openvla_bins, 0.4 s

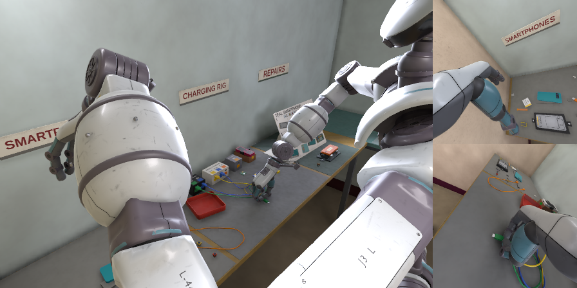R 211 260 1358, -2 90 43, -85 21 -48, 0, tips 25 48 132, 28 66 134, 9 55 78. L -269 66 632, 0 90 44, 95 13 -27, 119, tips 22 14 152, 30 -130 154, 6 -130 154. Base. Camera 825, 0 -90 -44

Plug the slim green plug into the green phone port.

129 104 118 128 128 128 0 128 126 129 127 130 130 128 128 128 128 128 128 128 128 128 255 128 128 128 128 128 128 128 128 128 128 128 128
